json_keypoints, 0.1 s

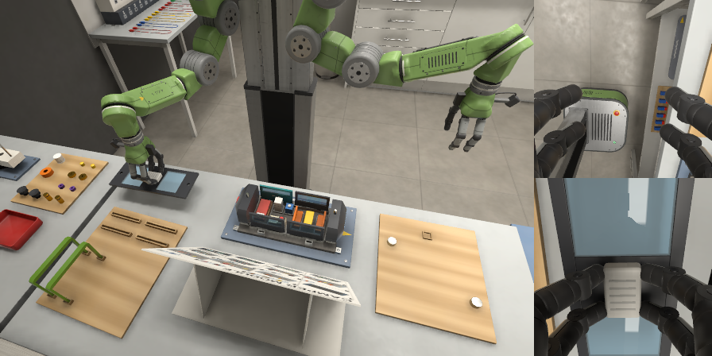R 403 -301 86, 0 0 -100, -100 -4 0, 26, tips 19 -21 146, 18 21 146, -18 21 146, -18 -21 146. L 149 589 200, 0 0 -100, 100 5 0, 69, tips 18 43 147, 18 -42 146, -18 -42 147, -18 42 146. Base. Camera 909 287 776, -63 -23 -74, -28 96 -6
{"right": {"points": [402.3, -301.1, 206.4, 425.8, -300.2, 86.5, 379.9, -302.2, 86.3], "thumb": [18.6, -21.0, 145.9], "index": [18.4, 21.0, 145.8], "middle": [-18.4, 20.5, 145.9], "ring": [-18.4, -21.3, 146.0]}, "left": {"points": [148.9, 588.5, 320.1, 193.9, 591.1, 200.2, 105.0, 586.8, 199.9], "thumb": [18.4, 42.6, 146.8], "index": [18.4, -42.4, 146.4], "middle": [-18.4, -42.3, 147.0], "ring": [-18.4, 42.4, 146.4]}, "base": [0.0, 0.0, 0.000]}

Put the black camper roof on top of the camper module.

{"right": {"points": [423.7, -270.4, 243.2, 439.6, -270.0, 123.2, 408.6, -271.2, 123.1], "thumb": [18.6, -1.9, 138.2], "index": [18.4, -5.9, 134.2], "middle": [-18.4, -8.3, 133.3], "ring": [-18.4, 7.0, 134.3]}, "left": {"points": [148.7, 588.8, 319.9, 193.9, 591.4, 200.1, 104.5, 587.1, 199.7], "thumb": [18.4, 42.8, 146.8], "index": [18.4, -42.7, 146.4], "middle": [-18.4, -42.6, 147.0], "ring": [-18.4, 42.7, 146.4]}, "base": [0.0, -0.1, 0.000]}
